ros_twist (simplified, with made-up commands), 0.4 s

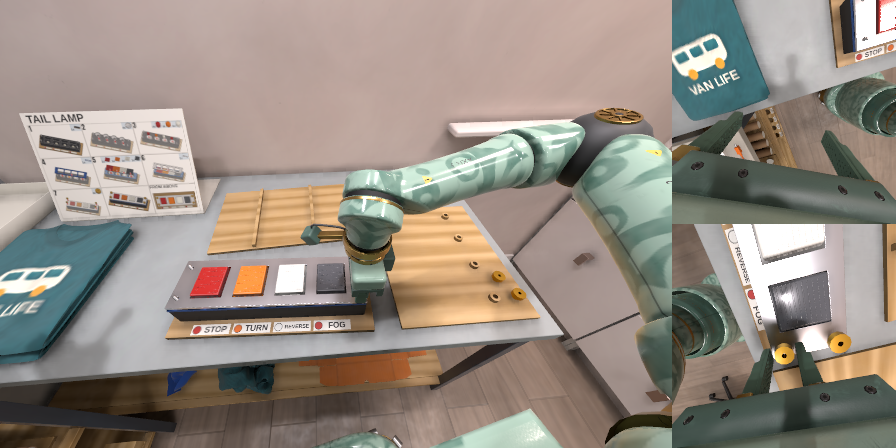R 386 -116 878, 0 0 -100, 98 -21 0, 32. L 425 444 1015, 0 0 -100, -66 -75 0, 110. Base. Head -14 46. Camera 191 -20 1267, 68 -17 -72, -25 -97 0

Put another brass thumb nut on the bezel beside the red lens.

right_twist: {linear: {x: 0.002, y: 0.000, z: 0.062}, angular: {x: 0.00, y: 0.00, z: 0.00}}
right_gripper: {position: 0.032}
left_twist: {linear: {x: 0.000, y: 0.000, z: 0.000}, angular: {x: 0.00, y: 0.00, z: 0.00}}
left_gripper: {position: 0.110}
cmd_vel: {linear: {x: 0.000, y: 0.000}, angular: {z: 0.000}}
head: {pan: 0.00, tilt: 0.00}
